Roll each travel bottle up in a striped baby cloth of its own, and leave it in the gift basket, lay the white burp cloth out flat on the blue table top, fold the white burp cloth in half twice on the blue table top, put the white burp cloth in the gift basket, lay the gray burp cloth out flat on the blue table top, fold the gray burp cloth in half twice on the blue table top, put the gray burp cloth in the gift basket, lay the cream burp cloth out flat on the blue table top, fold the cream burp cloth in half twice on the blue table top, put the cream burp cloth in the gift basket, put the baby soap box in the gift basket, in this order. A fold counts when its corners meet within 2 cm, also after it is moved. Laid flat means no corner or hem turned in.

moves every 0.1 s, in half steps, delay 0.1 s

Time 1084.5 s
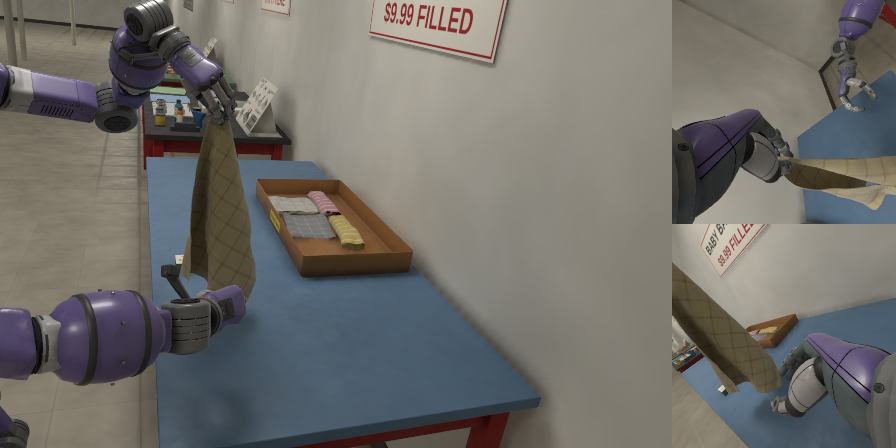C521 R461624463448545573581498558030t515525624i521569625m504570625r487571622e409591372 L452549512545584530434509575000t514458623i522446625m504446625r488450621e382561555

R496514524515500512500t500498500i500501500 L494494498500506500500
R496508518512500509500m500499500 L496494499500506500500
R495508513508500507500
R499504508505500504500t500499501 L500498500500502500500
hold
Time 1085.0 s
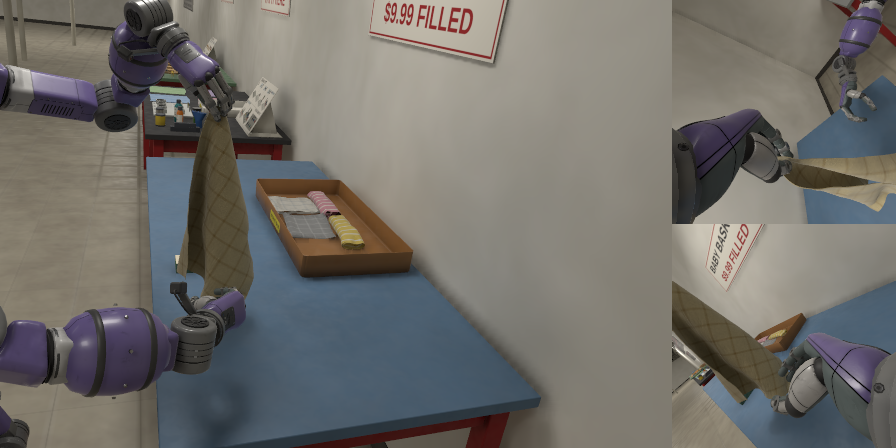C521 R460627469444531577581499559031t515524624i521570625m504570625r487571622e408596378 L451548511546584528438509578000t514458623i522446625m504446625r488450621e382561556

hold
hold
hold
hold
hold
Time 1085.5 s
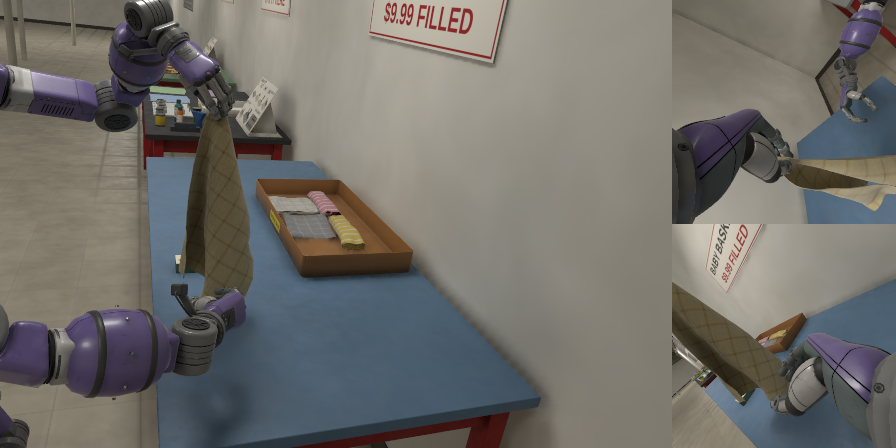C521 R460627469444531577581498559031t515524625i521570625m504570625r487571622e408596378 L451548511546584528438509578000t514458623i522446625m504446625r488450621e382561556

hold
hold
hold
hold
hold
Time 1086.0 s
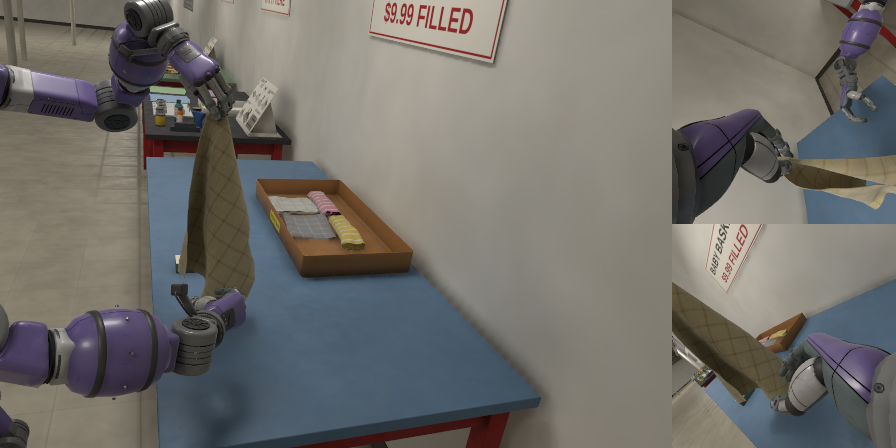C521 R460627469444531577581498559031t515524625i521570625m504570625r487571622e408596378 L451548511546584528438509578000t514458623i522446625m504446625r488450621e382561556

hold
hold
hold
hold
hold
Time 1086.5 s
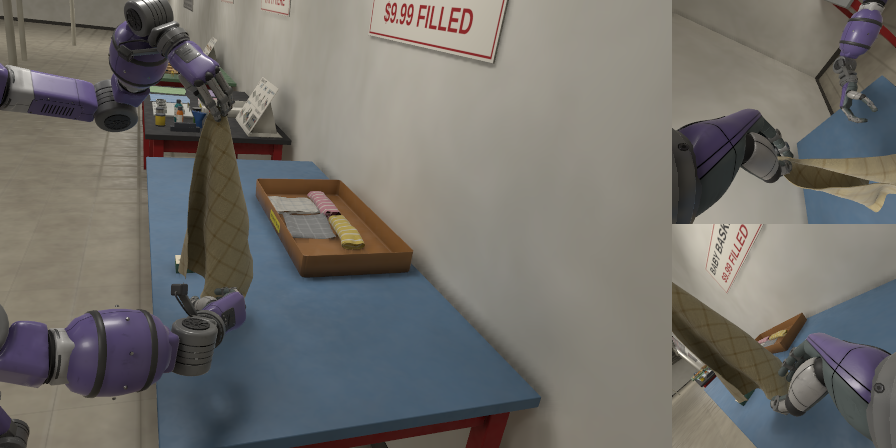C521 R460627469444531577581499559031t515524625i521570625m504570625r487571622e408596378 L451548511546584528438509578000t514458623i522446625m504446625r488450621e382561556

hold
hold
hold
hold
R496500505502500501500
R491502512503502503500r500499500e497500501
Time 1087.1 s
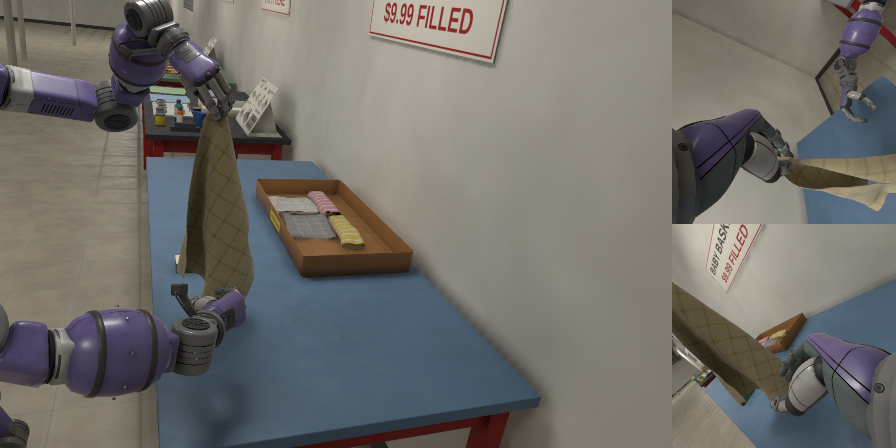C521 R460627469444531577581498559031t515524625i521570625m504570625r487571622e408596378 L451548511546584528438509578000t514458623i522446625m504446625r488450621e382561556

R487504519507504505500e495506502
R485502524508506507500e489514507
R478508532510506508500e483522511
R478504537510506508500i500499501
R474508537510506508500
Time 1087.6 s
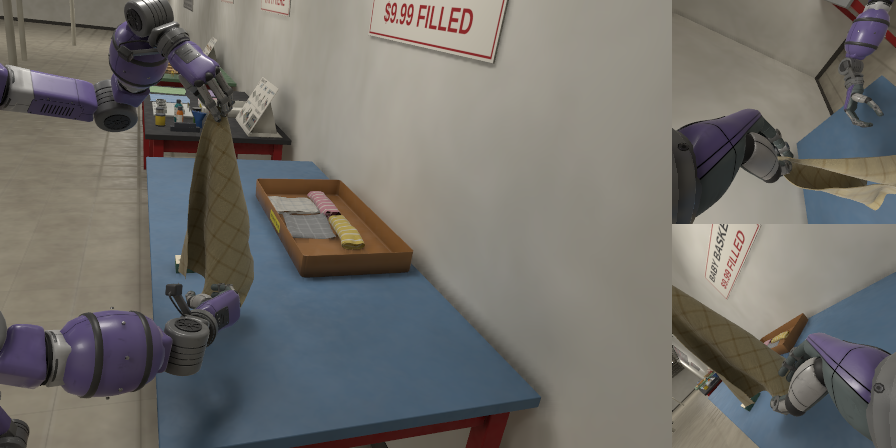C521 R456627475446522581583499555031t515524625i521570625m504570625r487570622e405600380 L451548511546584528438509578000t514458623i522446625m504446625r488450621e382561556

R476504538510506508500
R474506537508504507500
R476506538509504505500t500501500
R476506538507504505500
R476506538507504505500
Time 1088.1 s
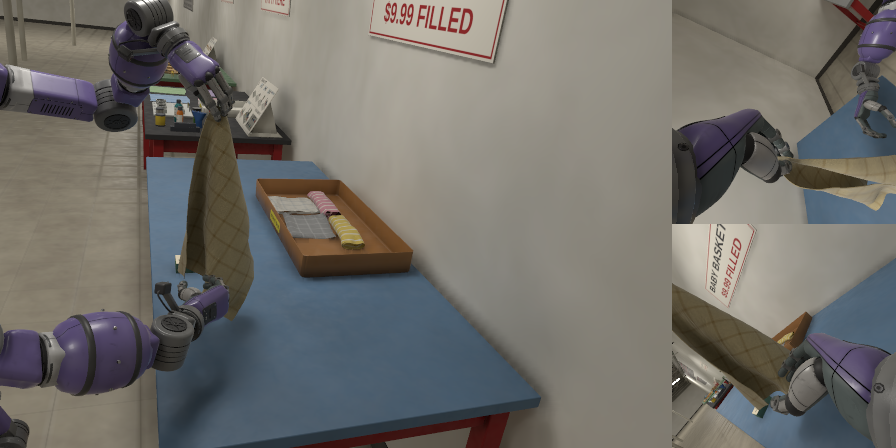C521 R450629485449512585586500552030t515524625i521569626m504570625r487570622e400605385 L451548511546584528438509578000t514458623i522446625m504446625r488450621e382561556

R477506534505502504500
R482506527506502502500
R486504521
R490504516
R495502509
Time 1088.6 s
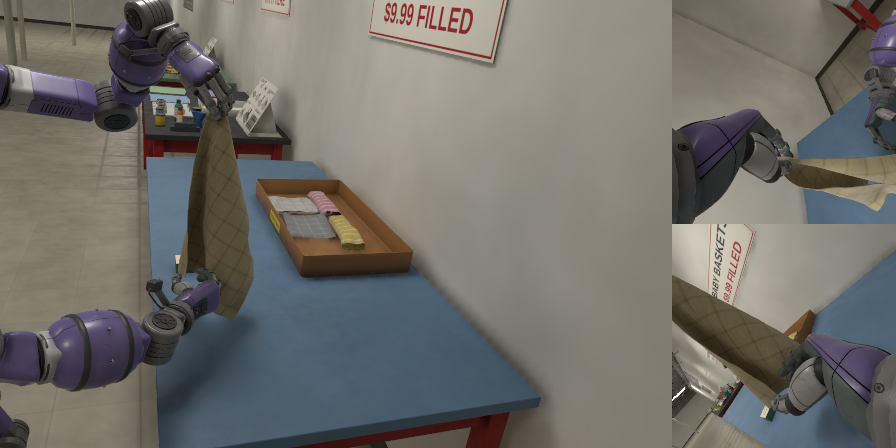C521 R445630493450507586586500550030t515525625i521569626m504570625r487570622e397609389 L451548511546584528438509578000t514458623i522446625m504446625r488450621e382561556

hold
hold
hold
R496500505t500501500i500499500m500498501r500498500
R492500510t500502500i500498500r500497500
R491500514t500505499i500496499m500499500
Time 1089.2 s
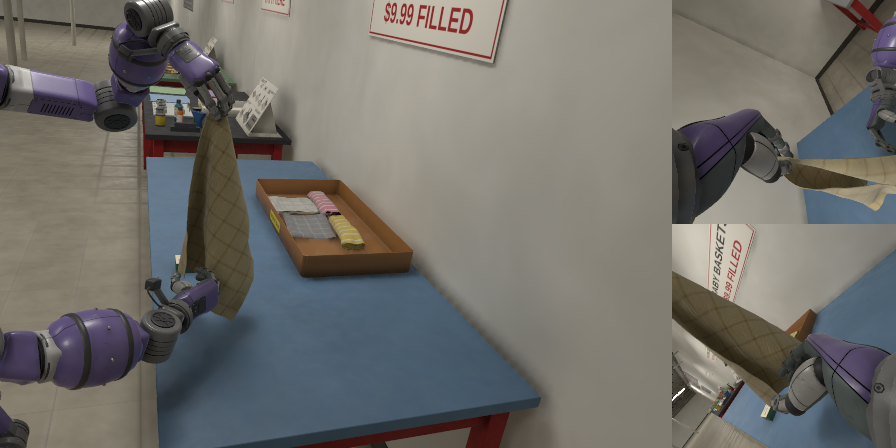C521 R444630494450508586586500550029t515525625i521569626m504569626r487569622e397609390 L451548511546584528438509578000t514458623i522446625m504446625r488450621e382561556

R490500516t500510498i500493499m500498499r500498500
R488500517t500501500i500499500
R487502519t500499500i500500501m500497500r500498500e502502505
R487502519t500501500i500499500m500499500
R489502517t500500501m500499500r500497500
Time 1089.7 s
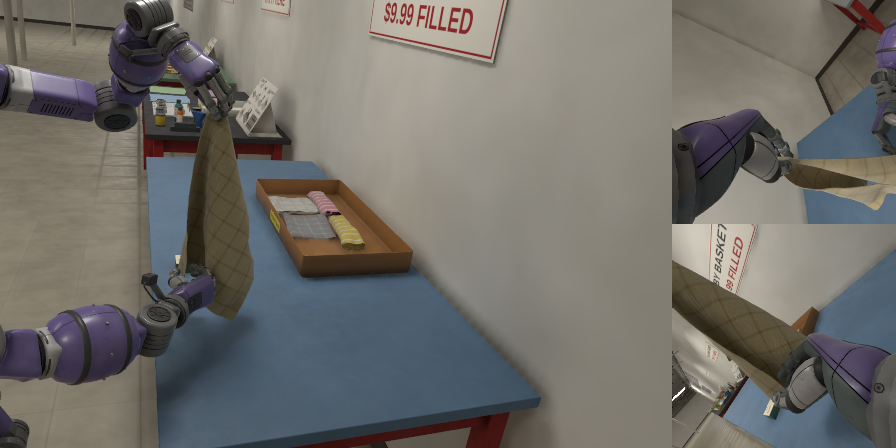C521 R441630499450507586586500550021t515530624i521565626m504566625r487566622e397610391 L451548511546584528438509578000t514458623i522446625m504446625r488450621e382561556

R490500516t500501500i500497499
R491502512t500506499i500495499m500497500
Rt500501500i500501500m500501500r500498500
Rt500506499i500498500m500499500r500495500
Rt500497501i500502501m500499501r500500499
